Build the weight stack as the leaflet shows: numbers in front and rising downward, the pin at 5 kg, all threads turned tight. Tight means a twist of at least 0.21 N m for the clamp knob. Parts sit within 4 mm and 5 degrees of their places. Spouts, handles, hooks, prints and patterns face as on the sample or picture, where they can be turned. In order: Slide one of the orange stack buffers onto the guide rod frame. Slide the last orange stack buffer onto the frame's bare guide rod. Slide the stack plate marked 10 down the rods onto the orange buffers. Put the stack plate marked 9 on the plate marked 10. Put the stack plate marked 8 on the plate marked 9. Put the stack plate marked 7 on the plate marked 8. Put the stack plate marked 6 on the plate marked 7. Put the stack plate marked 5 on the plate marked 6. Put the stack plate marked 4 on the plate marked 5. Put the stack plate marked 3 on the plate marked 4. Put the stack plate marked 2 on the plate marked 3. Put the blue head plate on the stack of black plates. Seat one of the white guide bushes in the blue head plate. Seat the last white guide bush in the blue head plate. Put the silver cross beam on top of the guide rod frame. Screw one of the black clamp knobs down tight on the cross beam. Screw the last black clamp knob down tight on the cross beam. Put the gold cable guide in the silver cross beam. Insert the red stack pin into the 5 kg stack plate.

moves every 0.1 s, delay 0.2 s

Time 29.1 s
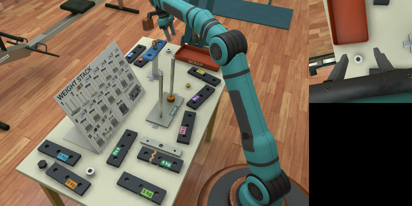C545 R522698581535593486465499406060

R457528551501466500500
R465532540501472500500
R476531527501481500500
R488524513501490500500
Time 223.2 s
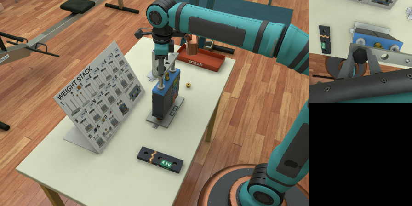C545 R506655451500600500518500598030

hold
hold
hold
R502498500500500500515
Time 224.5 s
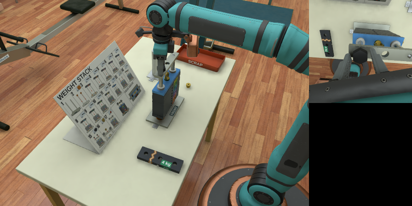C545 R506655452500600500494500600045

R501499499501429500500
R501499499500429500500
R502499499500430500500
R502499500500430500500
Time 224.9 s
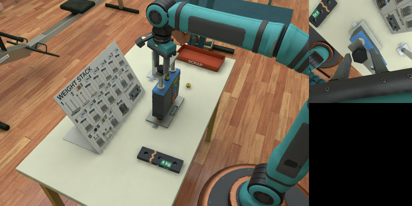C545 R506655452500600500429500570045

R502499499500430500500
R501499499500429501500
R501499499500429501500
R501498500500429501500
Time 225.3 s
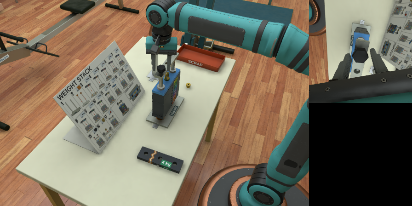C545 R506655452500600500400500494045

R502498500500429500500
R501498500500430500500
R501499499500430500500
R501499499500430500500
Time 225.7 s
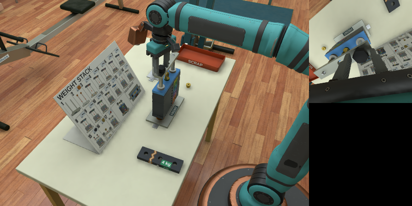C545 R506655452500600500446500416045

R502499499500429500500
R502499500500429500500
R501499500500429500500
R501499500500430500500
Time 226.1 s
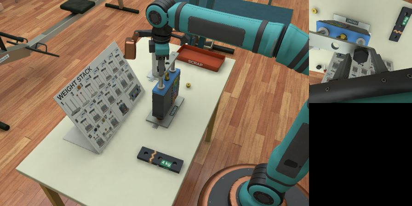C545 R506655452500600500527500404045

R501499499500430500500
R501498499500430500500
R501498499500435500500
R501498499500446500500
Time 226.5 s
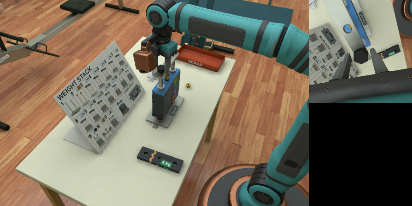C545 R506655452500600501584500446045

R501499499500463499500
R502499499500480499500
hold
hold
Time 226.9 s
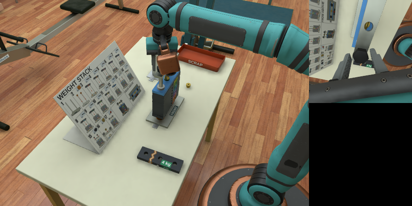C545 R506655452500600500599500514045

R501499500
R501499500500500500460
R501499500500500500460
R501499499500500500460
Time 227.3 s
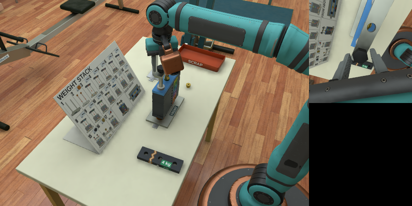C545 R506655452500600500599500517045

R501498499500501501490
R501498499500504501490
R501498499500523500490
R501498499500546500500
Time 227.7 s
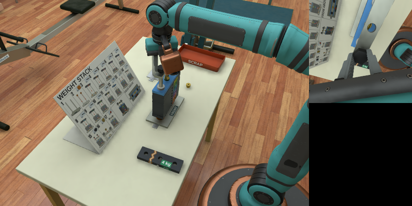C545 R506655452500600500599500517029

R501498499500563501500
R501498499500569501500
R501498499500570501500
R501498499500571501500
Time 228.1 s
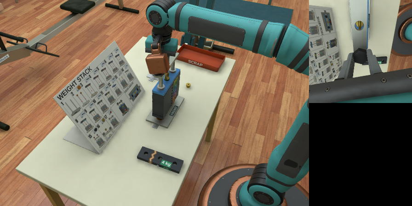C545 R506655452500600500590500456029

R501498499500571501500
R500498500500571501500
R500498500500570501500
R500498500500570501500
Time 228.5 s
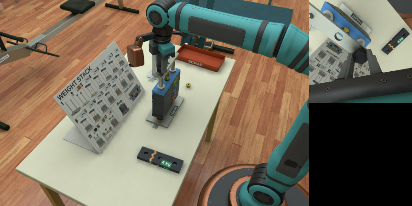C545 R506655452500600500537500407029

R500498500501570501500
R500498500501571500500
R500498500501571500500
R500498500501571500500
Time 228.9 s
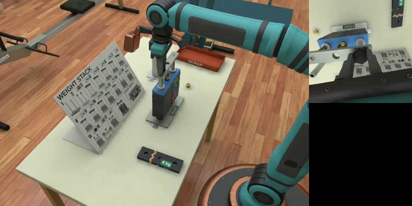C545 R506655451500600500456500410029

R500498501501571500500
R501498501501571500500
R501498501501571500500
R501498501500570500500
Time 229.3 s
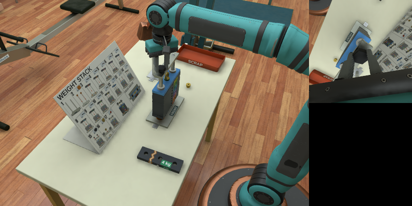C545 R506655451500600500404500473029

R501498501500570500500
R501498501500570500500
R501498501500571500500
R502498501500571500500
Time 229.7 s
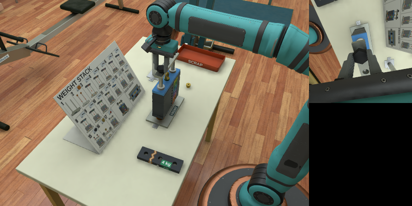C545 R506656451500600500415500553029

R502498501500571500500
R502498501500569500500
R502498500500559500500
R502497500500546500500
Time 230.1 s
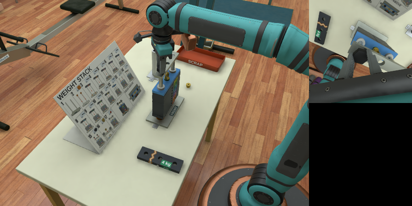C545 R506656451500600500493500600029

R502497500500528500500
hold
hold
hold
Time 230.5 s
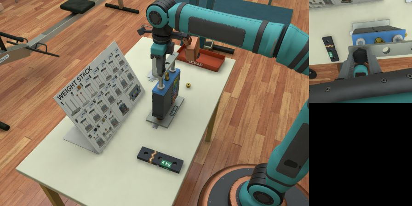C545 R506656451500600500533500594029

hold
R502497500500500500515
hold
hold
hold
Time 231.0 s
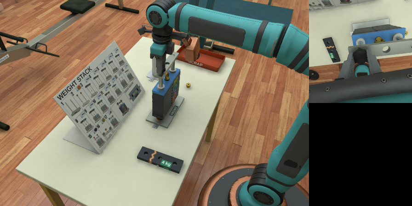C545 R506656452500600500535500594034

R501500499500488500500
R501499499500467500500
R501499499500447500500
R501499500500436500500
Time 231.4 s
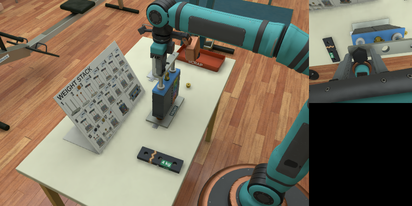C545 R506655452500600500529500596044

R502499500501433500500
R502499499501433500500
R502498499501433500500
R501499499500433500500
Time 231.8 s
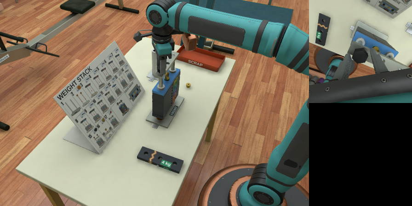C545 R506655452500600500458500591044

R501499500500433500500
R501499499500433500500
R501498499500433500500
R501498499500433501500
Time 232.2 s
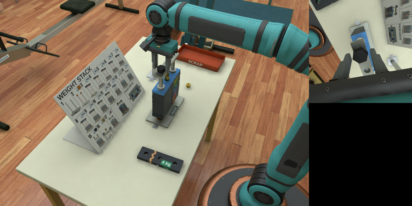C545 R506655452500600500409500542044

R501499500500433501500
R502499500500433501500
R502499499500433500500
R502499499500433500500
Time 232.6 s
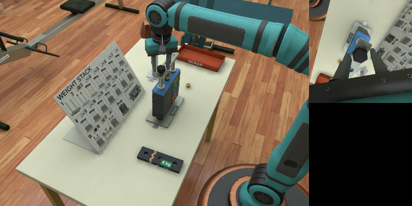C545 R506655452500600500410500456044

R501499499500433500500
R501499500500433500500
R501498500500433500500
R501498500500433500500
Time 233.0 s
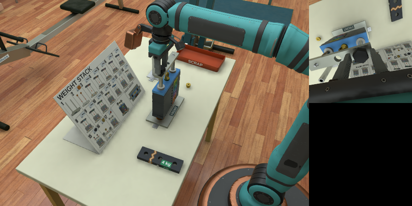C545 R506655452500600500469500405044

R501498499500438500500
R501499499500448500500
R502499499500464500500
R502499500500481500500
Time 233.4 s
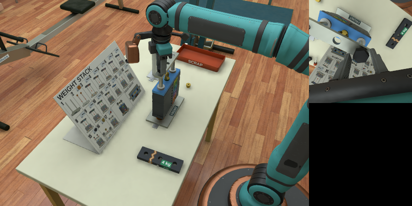C545 R506655452500600500536500407044

hold
hold
R501499499
R501499499500500500460
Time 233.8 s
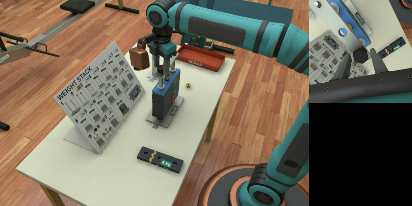C545 R506655452500600501564500423044

R501499499500500500460
R501499499500500500467
hold
R501498500500504501500
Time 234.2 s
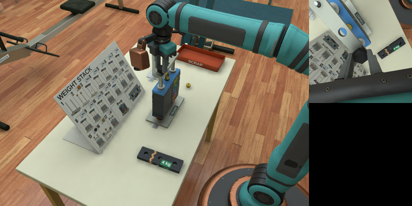C545 R506655452500600500564500423030

R501498500500523501500
R501498500500545501500
R501498500500562501500
R501498500500568501500
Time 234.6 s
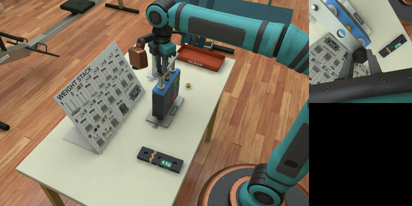C545 R506655452500600500553500415029

R500498500500569501500
R500498500500570501500
R500498500500570501500
R500498500500570501500
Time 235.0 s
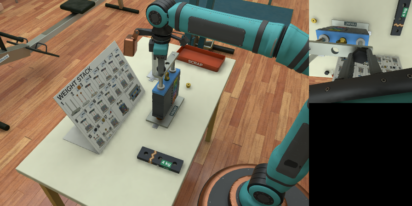C545 R506655451501600500478500402029

R501498500501570501500
R501498501501570501500
R501498501501570501500
R501498501501570500500
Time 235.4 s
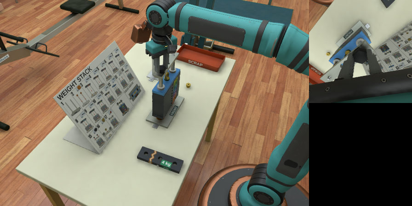C545 R506655451500600500414500450029

R501498501501570500500
R501498501501570500500
R501498501501570500500
R501498501501571500500
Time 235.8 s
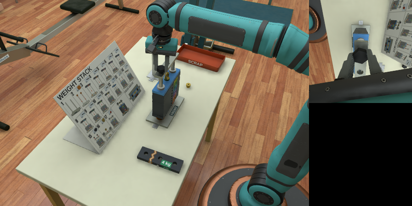C545 R506655451500600499404500529029

R501498501500571500500
R502498501500569500500
R502498500500559500500
R502498500500546500500
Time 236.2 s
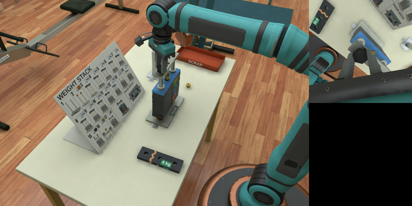C545 R506655451500600500466500594029

R502498500500529500500
hold
hold
hold
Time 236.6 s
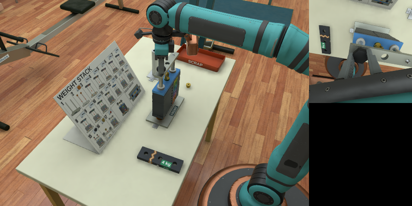C545 R506655451500600500504500600029

hold
R502498500500503500526
hold
hold
hold
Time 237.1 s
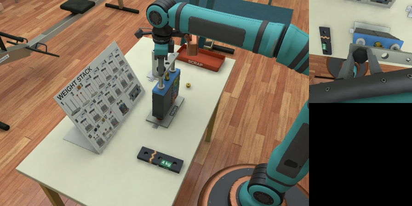C545 R506655452500600500506500600040

R501493499
R501483499
R501474499
R501470499
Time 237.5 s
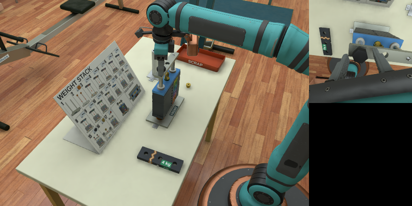C545 R506654452500600500508500600055

R501475500
hold
hold
R501498499
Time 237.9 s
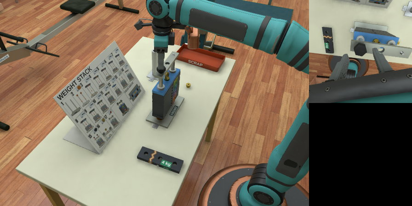C545 R506646452500600500508500600055

hold
hold
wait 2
B504496501
B510489502
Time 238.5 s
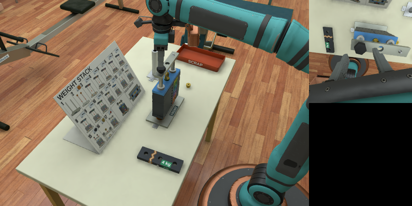C545 R506645452500600500508500600055

B517480504
B524473505
B531466506
B537460507
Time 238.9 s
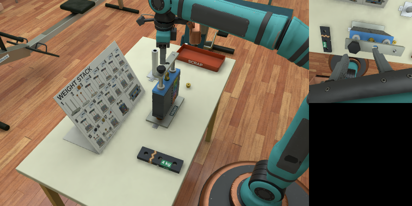C545 R509645457500600500507500600055

B541454508
B545450509
R502498499 B548448510
B549447510
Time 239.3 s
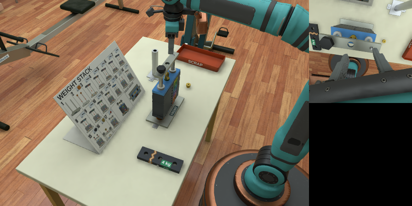C545 R517645475500600500505500600055

B549447510
B547448510
B545450510
B542454509
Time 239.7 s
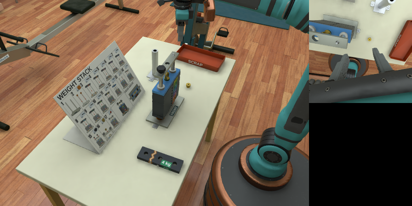C545 R529645500500600500502500600055

B538459507
B532465506
B525472505
B518479504
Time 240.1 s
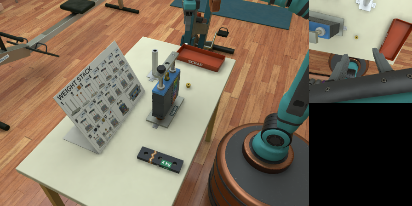C545 R536645517500600500500500600055

B511487502
hold
hold
hold
